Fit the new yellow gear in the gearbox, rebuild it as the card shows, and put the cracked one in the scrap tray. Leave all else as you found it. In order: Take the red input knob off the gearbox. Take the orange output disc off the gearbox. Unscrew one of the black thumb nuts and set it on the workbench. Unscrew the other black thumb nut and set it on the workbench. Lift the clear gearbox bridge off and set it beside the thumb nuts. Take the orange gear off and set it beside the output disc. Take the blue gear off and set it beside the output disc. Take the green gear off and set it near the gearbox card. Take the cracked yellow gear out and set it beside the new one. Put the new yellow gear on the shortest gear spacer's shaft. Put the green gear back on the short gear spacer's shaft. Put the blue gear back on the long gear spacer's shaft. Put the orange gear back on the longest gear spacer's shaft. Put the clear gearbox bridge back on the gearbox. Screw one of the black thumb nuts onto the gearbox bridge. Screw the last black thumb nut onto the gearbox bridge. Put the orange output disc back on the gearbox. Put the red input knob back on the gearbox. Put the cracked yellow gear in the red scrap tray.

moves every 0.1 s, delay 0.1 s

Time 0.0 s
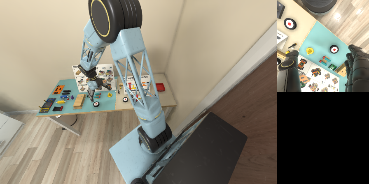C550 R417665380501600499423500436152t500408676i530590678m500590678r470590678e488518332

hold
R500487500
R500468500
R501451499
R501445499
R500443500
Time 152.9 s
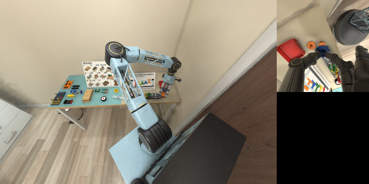C550 R577678406498600495451494413009t500482675i530608670m500514678r470596675e473576386

R525540501501515499500e525528524
R516539500501514499500e517526518
R508532500501508499500i500496502e510521512
R502525500i500495502e504516507
R499516500
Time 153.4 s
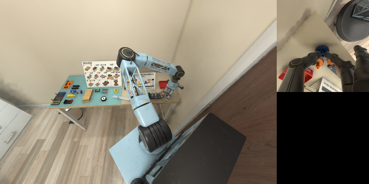C550 R587698406497600495433495426009t500482675i530602673m500514678r470595676e482589395

R499509500i500495502
R500504500i500495502
hold
hold
R500500500500501500500t500510496m500484493
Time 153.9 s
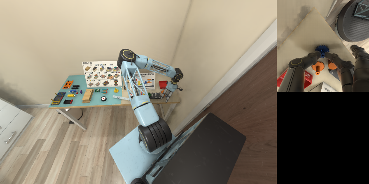C550 R587701406498600496434495425009t500482675i530595676m500514678r470595676e482590396

Rt500503499i500501500m500494498
Rt500499500m500501500
hold
Rt500499500m500501500
hold
R500495500t500497500m500503500
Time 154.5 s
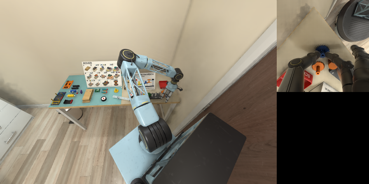C550 R587701406498600496433495426014t500480676i530596676m500517678r470595676e482590396

R499487499500499500500t500492500i500509495m500508500r500510495
R494476499500495500500t500492500i500517490m500509500r500517491
R488468499500490500500t500495500i500519488m500506500r500517490
R478465500500487500500i500516489r500516489e476477480
R469467499500487500500i500512492r500513490e469478476
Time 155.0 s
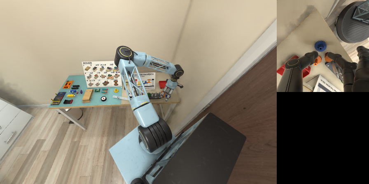C550 R582688406498600496443496418029t500473676i530615664m500525678r470613666e475581389

R462470499499487500500i500508494e465479472
R460473499499487500500i500505496r500506496e466480470
R460479499500486501500r500504497e467483470
R460485499500487501500i500502498
R461491499499487500500
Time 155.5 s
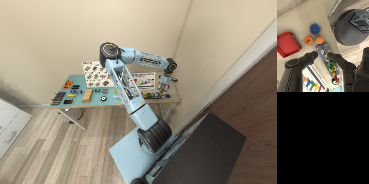C550 R561676406499600496465496407030t500473676i530624658m500525678r470622659e457571373

R460496500499487500500r500504497
R460502499500487501500
R461507499500487501500r500503497
R462513499500487500500e477503478
R465519500500487500500e478507482
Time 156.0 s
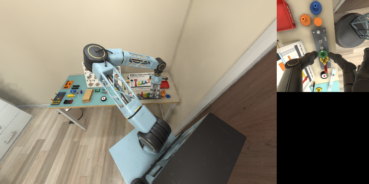C550 R540678405500600495489495401030t500473676i530625657m500525678r470625657e443569359

R473524500500487500500e485508489
R484527500500488500500e493508498
R492527500500492501500e498510505
R497523500
R499514499
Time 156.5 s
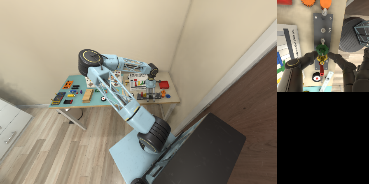C550 R532691405501600495506495400030t500473676i530625657m500525678r470625657e439574358

hold
R501500499
hold
hold
hold
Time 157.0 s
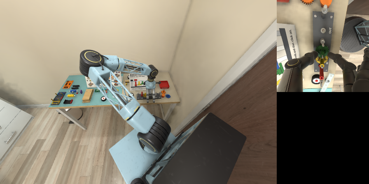C550 R532692405501600495505495400030t500473676i530625657m500525678r470625657e439574358

Rt500502500m500498500
Rt500505500m500495500
R500500501m500495500
Rt500505500m500495500
Rt500505500m500495500
Rt500505500m500495500
Rt500505500m500495500
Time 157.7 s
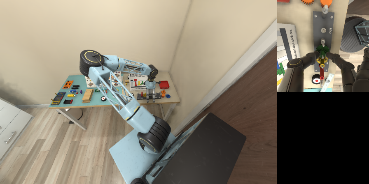C550 R532692405501600495505495400016t500479676i530625657m500518678r470625657e439574359

Rt500505500m500495500
Rt500502499m500495498
Rt500507497i500495505m500487495r500495505
Rt500512494i500493506m500480490r500493506
Rt500514494i500493506m500479490r500493506
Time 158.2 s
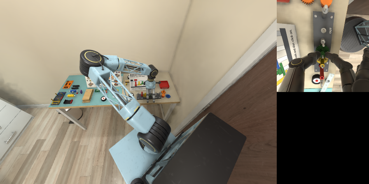C550 R532692405501600495505495400010t500482676i530621660m500515678r470621660e439574359

R500499500t500514494i500492506m500478490r500492506
R501494500i500492506m500479491r500492506
R501487499t500512496i500492506m500482493r500492506
R500481499t500507498i500492505m500489496r500492505
R500476500t500508497i500492505m500488495r500492505
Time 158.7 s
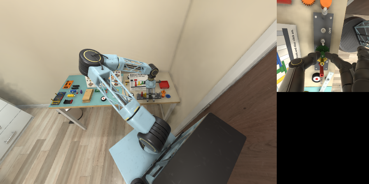C550 R532687405501600496505495400009t500482676i530609669m500514678r470609669e439571356

R501475500i500493504r500493504
R502476500i500493504r500493504e499492492
R507480504500501500500t500509496m500486494e502496499
R514485509499503500500t500510496i500495502m500485494r500496502e508498509
R526490517499504500500t500511496m500484493r500497501
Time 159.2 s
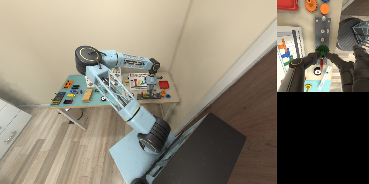C550 R535676407501600495503495400009t500482675i530600674m500515678r470600674e441567355

R535494524500504500500i500497501
R539498529500503500500i500496501r500497501
R539500532500503500500t500510496i500497501r500497501e531511536
R536503535501503500500t500511496m500483493r500497501e530515535
R533504537501504500500t500512495m500481491
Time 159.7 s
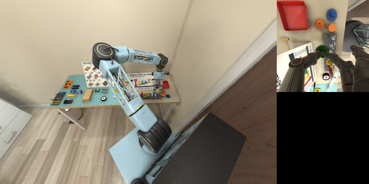C550 R554675422500600494497494400009t500482675i530595676m500515678r470595676e457572373

R531506538501504499500t500513495m500480491
R529508539501503499500t500514494m500479490
R525509541501503500500
R522510543501504500500
R518512545501504500500e527524523
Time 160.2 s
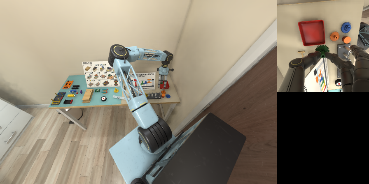C550 R569680444500600494490494401009t500483675i530595676m500514678r470594676e474581389

R515513546502503500500e525525521
R513515548502503499500
R510516550502504500500
R506518550501504500500
R503518547501503500500
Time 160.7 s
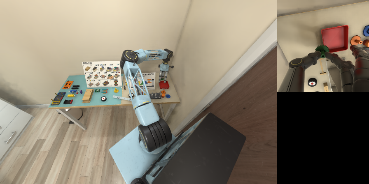C550 R575688469500600493483494402008t500483675i530595676m500514678r470594676e489595400

R500520536502503500500
R499521524502503500500
R499519512502502500500
R499517504
R499512500
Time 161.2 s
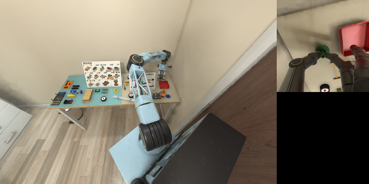C550 R576699481500600494479494402008t500483675i530594676m500514678r470594676e496605404

R499508500
R499504500
hold
hold
hold
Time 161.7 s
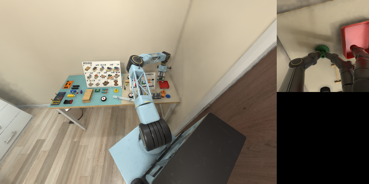C550 R575701481500600495479495402008t500483675i530594676m500514678r470594676e496606404

Rt500510496m500484493
R500500500500501500500t500503499m500494498
Rt500499500m500501500
R500500500500500500500
Rt500499500
R500499499m500500499
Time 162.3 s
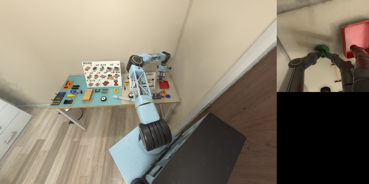C550 R575701481500600495479495402013t500481676i530594676m500517678r470594676e496606404

R500494499t500497500m500502500
R500489500t500492500i500510495m500508500r500510495
R500485500t500491500i500520489m500509500r500517491
R500483498t500494500i500520488r500517491
R499481491500499500500i500518488m500503500r500516489
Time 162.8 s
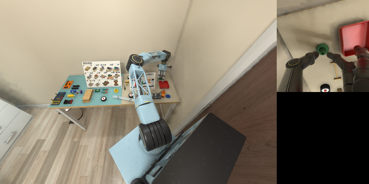C550 R575695480500600495479495402029t500473676i530611667m500525678r470609669e496602403

R498481482500497500500i500511492r500514490
R495482468500496500500i500508494r500511491
R492482456500496500500e470478485
R489483449499497500500i500502498
R486484448499497500500i500501499
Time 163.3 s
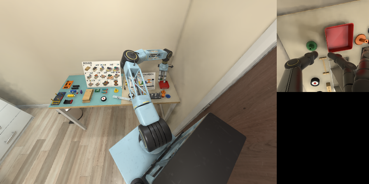C550 R573685462500600496485496401030t500472676i530624658m500526678r470624658e483590396

R483485450499497500500r500501499
R480486451498496500500i500503497
R477489453498496499500
R474491455498497500500e466483474
R470493458499497500500e467485473
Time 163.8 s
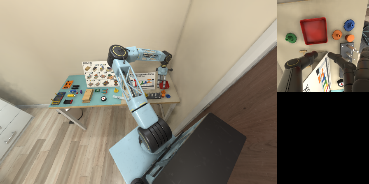C550 R562678437500600496491496400030t500472676i530622659m500526678r470625657e466577383

R468496460499496500500e466486470
R465499462498496500500
R462501463498497500500
R458504466499497500500
R456506468499496500500e464496463
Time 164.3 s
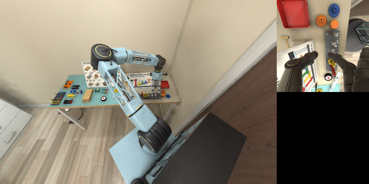C550 R543678416501600496498496400030t500472676i530622659m500526678r470625657e448570364

R455509472499496500500e466500464
R458511476499496500500e470500466
R467513482499497500500e478502475
R478515489499497500500e487505486
R489518495e494507497
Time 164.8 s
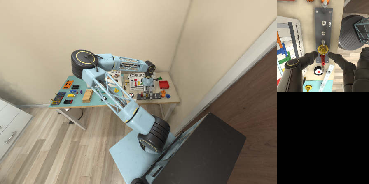C550 R524684405502600496504496400030t500472676i530622659m500526678r470625657e434570349

R496519498499499501500e499509506
R499518500
R500515500
R500508500
hold
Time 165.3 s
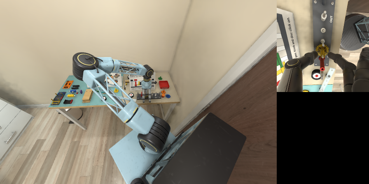C550 R523692404501600495505495400030t500472676i530622659m500526678r470625657e433574352

R501500500
hold
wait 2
Rt500503500i500503498m500497500
Rt500504500m500495500
Rt500504500
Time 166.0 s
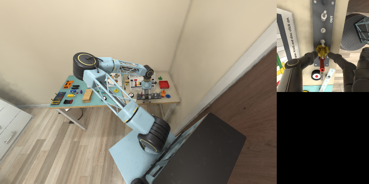C550 R523692404501600495505495400028t500473676i530623658m500524678r470625657e434574352

Rt500504500m500495500
Rt500504500m500495500
Rt500504500m500495500
Rt500504500m500495500
Rt500504500m500495500
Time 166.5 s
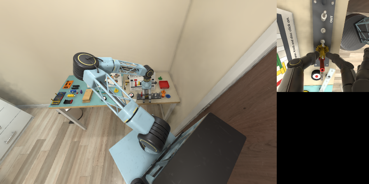C550 R523692404501600495505495400014t500479676i530625657m500517678r470625657e434574352

Rt500504500m500495500
Rt500504499i500498502m500493497r500498502
R500501500t500509496i500493506m500485493r500494505
Rt500513494i500493506m500479489r500493506
R500497500i500492506r500492506
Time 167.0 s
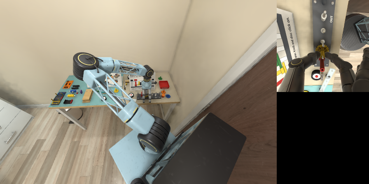C550 R523693404501600495505495400009t500482675i530621660m500514678r470621660e434574352

R500491500t500514495i500492506m500479491r500492506
R500482500i500492506r500492506
R500473500i500492505r500492505
R500467500t500513495i500492505r500492505e499486487
R500465500i500492505r500492505
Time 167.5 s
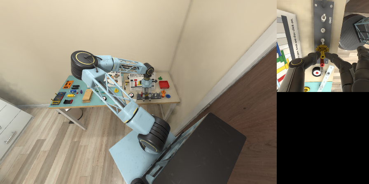C550 R523684405501600495505495400008t500483675i530608669m500514678r470609669e434569347

R496468501500504500500i500492505r500492505
R490473501500511500500i500492504r500492504
R479480503499516500500r500493503
R466486505499517500500r500494503e481510479
R457492506499517500500i500497501e477515476
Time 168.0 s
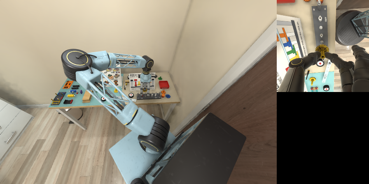C550 R516669406500600495488495401008t500482675i530597675m500514678r470597675e429567338

R452499506500517500500e478517476
R451506508500517500500e479519478
R451515508500518500500e480523481
R450521508500518501500e481525483
R451526507500517501500
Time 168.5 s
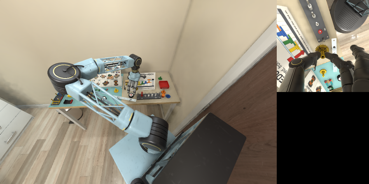C550 R491672409500600495456496410008t500482675i530595676m500514678r470595676e417578325

R451528507500517501500
R450529507500517501500
R451531507500517501500
R454534506500517501500e487528488
R462533506501517501500e489528491
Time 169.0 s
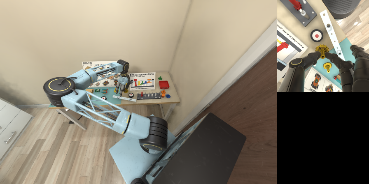C550 R464687413498600495430495429008t500482675i530595676m500514678r470595676e409593318

R473529504501517501500
R485521502500513501500
R495514501500507501500
R500506501
R501502500
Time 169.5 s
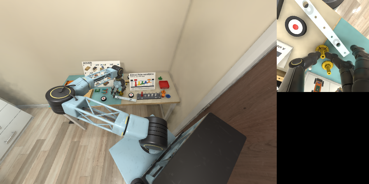C550 R454699414497600496416495446008t500482675i530595676m500514678r470595677e407600316

hold
hold
hold
Rt500507498m500489496
Rt500499500m500499500
Rm500501500
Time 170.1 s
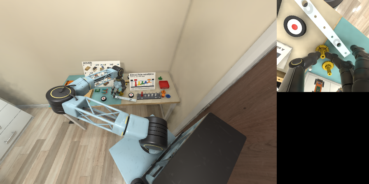C550 R454699414497600496416495446011t500481676i530595676m500515678r470595676e407599317

hold
Rt500500499m500500499
R500499500t500499500m500501500
R500494500t500495500i500502499m500505500r500502499
R500487500500499500500t500490500i500515492m500511500r500516492
R499474501500493500500i500517491m500509500r500520488
R497464503500486500500t500496500i500516490m500505500r500520487e504481496
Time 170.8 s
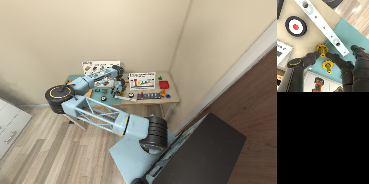C550 R454695414497600496417495444025t500475676i530603672m500523678r470605672e407596316

R494466505500483500500i500515489r500511491e504483497
R491475507500483500500i500513490r500510492e504487500
R488486509500482500500r500509492
R488493509500482500500r500509492
R488499509500483500500r500505496
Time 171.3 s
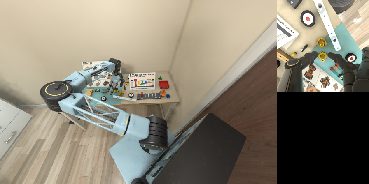C550 R449682417498600496439495421030t500472676i530623658m500526678r470621661e409589315

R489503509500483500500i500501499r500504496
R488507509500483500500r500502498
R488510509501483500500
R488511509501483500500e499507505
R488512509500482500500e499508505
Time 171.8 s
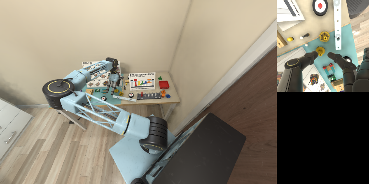C550 R443685422500600495467495406030t500472676i530624657m500526678r470625657e410591318

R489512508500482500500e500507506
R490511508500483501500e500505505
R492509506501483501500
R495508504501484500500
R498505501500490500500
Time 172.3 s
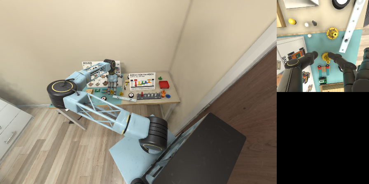C550 R438691426501600495499495400030t500472676i530624657m500526678r470625657e410593321

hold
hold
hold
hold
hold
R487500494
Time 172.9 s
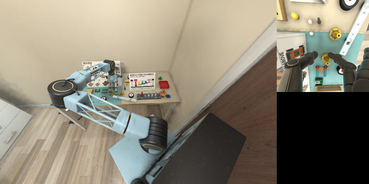C550 R438692426502600495505495400030t500472676i530624657m500526678r470625657e410593321

R474501487
R468505484
R472510486
R483515492
R493516496e496511496
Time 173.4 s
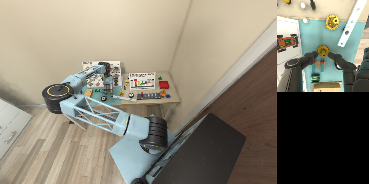C550 R425695420502600495505495400030t500472676i530624657m500526678r470625657e407595313

R500513500
R501508500
R500504500
hold
hold
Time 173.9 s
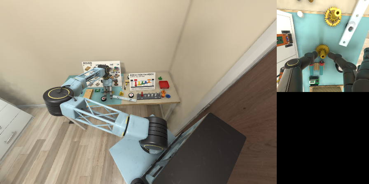C550 R424700420502600495505495400030t500472676i530624657m500526678r470625657e406598313

hold
R501501500t500503500m500496500
Rt500504500m500495500
R501501500t500504500m500495500
Rt500504500m500495500
Rt500504500m500495500
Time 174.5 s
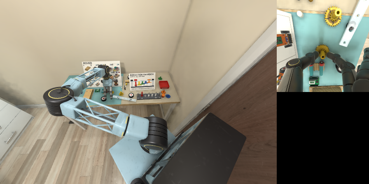C550 R425700420502600495505495400021t500476676i530624657m500520678r470625657e406598313

Rt500504500m500495500
Rt500504500m500495500
Rt500504500m500495500
Rt500504501m500494500
R500499500t500502499i500499501m500494498r500499501
R500495500t500507497i500494505m500487494r500494505
